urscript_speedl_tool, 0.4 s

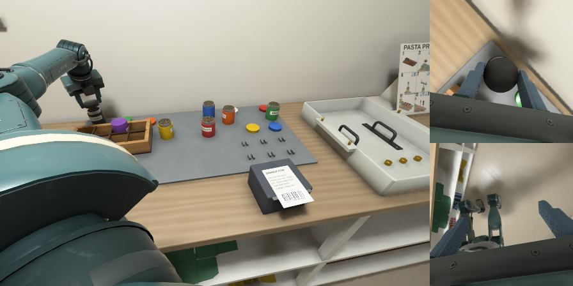R 453 52 -24, 0 100 0, 71 0 -70, 110. L -471 341 670, -28 91 31, 73 -1 69, 51. Base. Head 45 39. Camera 453, 0 63 78, 100 0 0

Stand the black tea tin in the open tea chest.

speedl(in_tool([0.000, 0.000, 0.000, 0.00, 0.00, 0.00]), a=5) # right
rq_move(0) # right
speedl(in_tool([0.005, -0.003, 0.003, -0.02, 0.00, 0.03]), a=5) # left
rq_move(163) # left
set_base([0.000, 0.000, 0.000])
set_head([0.00, 0.00])
